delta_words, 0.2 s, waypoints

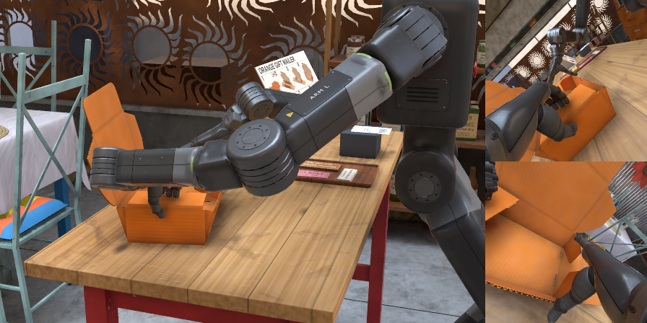R -91 505 1535, -7 100 -2, -97 -7 24, 96, tips 15 -25 115, 27 144 97, 4 153 102, -18 145 98, -38 123 85. L -156 486 1306, 16 89 43, -34 46 -82, 45, tips 15 -17 124, 21 -77 125, 4 -76 125, -13 -77 122, -28 -79 109. Base. Camera 574, 0 29 96, 100 0 0

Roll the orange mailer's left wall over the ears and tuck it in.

R left 1 down 2 near 4 cw 2 tipright 1t500502501i500500500m500500500r500500500 L down 3 near 1 tipaway 0 close 2t500500500m500504500r500500500l500500500 B500500500
